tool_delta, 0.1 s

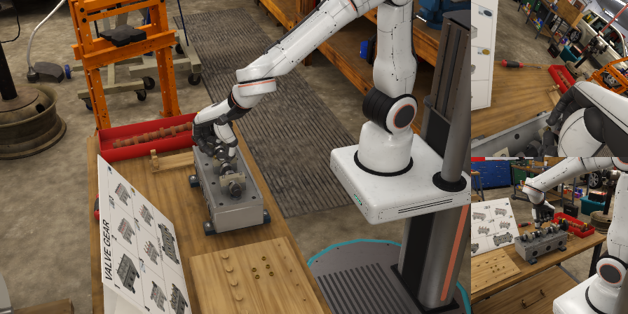R -94 806 1190, 2 100 0, -78 1 63, 2, tips 24 49 155, 25 84 157, 9 62 103, -14 57 94, -30 55 84. Base. Camera 958, -3 56 83, 100 5 0

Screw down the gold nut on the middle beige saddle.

R501502498499501463500t500500500i500499500m500500502r500500499l500501501 B500500500
